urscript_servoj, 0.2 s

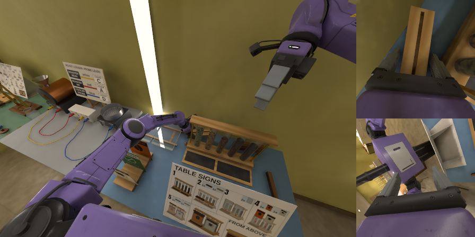R joints 139 32 58 75 108 156 -75, 402 -142 1288, -64 35 -69, 56 -40 -72, 82. L joints 80 5 52 40 -12 -44 119, 652 5 773, 17 -57 -81, -96 -28 0, 80. Torso joints 760. Base. Camera 128 16 1476, 67 14 -73, 20 -98 0
servoj([2.4287, 0.5647, 1.0118, 1.3128, 1.8794, 2.7237, -1.3023]) # right
rq_move(33) # right
servoj([1.3954, 0.0869, 0.9094, 0.6900, -0.2096, -0.7613, 2.0824]) # left
rq_move(38) # left
set_torso([0.760])
set_base([0.000, 0.000, 0.0000])

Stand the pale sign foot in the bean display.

servoj([1.3943, 0.0865, 0.9097, 0.6873, -0.2087, -0.7629, 2.0816]) # left
rq_move(188) # left
set_base([0.000, 0.000, -0.0006])
